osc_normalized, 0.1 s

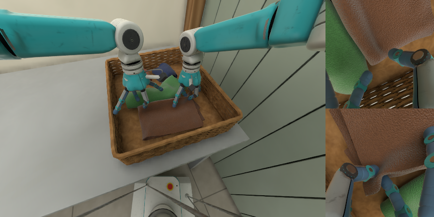R 479 -107 47, -16 -6 -98, 77 62 -17, 3, tips 0 -10 121, 76 0 122, 0 7 118, -75 0 122. L 420 81 86, -16 -4 -99, -77 -62 15, 36, tips 0 25 123, 96 0 109, 0 -24 123, -96 0 109. Base. Head 0 54. Camera 149 0 425, 58 0 -81, 0 -100 0

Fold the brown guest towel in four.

[0.002, 0.002, 0.016, 0.034, -0.005, -0.015, 1.00, 0.000, 0.000, 0.000, 0.000, 0.000, 0.000, 0.000, 0.000, 0.000, 0.000, 0.000, 0.000, -0.006, 0.003, 0.055, 0.007, -0.029, -0.021, 0.42, 0.000, 0.000, 0.000, 0.000, 0.000, 0.000, 0.000, 0.000, 0.000, 0.000, 0.000, 0.000, 0.000, 0.000, 0.000, 0.000, 0.000]
